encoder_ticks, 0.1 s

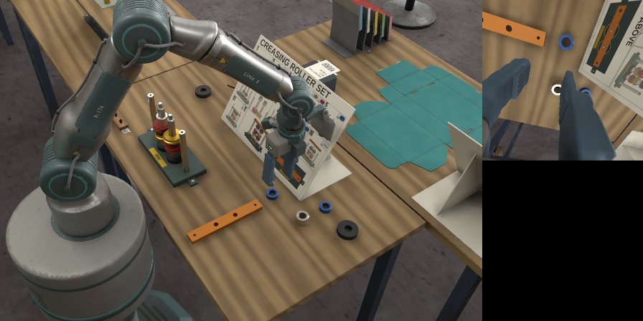R joints 35 26 104 1 51 66, 458 -301 133, -1 2 -100, 98 -20 -1, 46. Torso joints 158. Base. Camera -264 -873 1111, 49 50 -71, 71 -70 0
2451,2341,3232,2057,2631,2797,46,158,0,0,2048

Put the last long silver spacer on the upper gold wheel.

2495,2412,3152,2050,2633,2757,46,158,0,0,2048
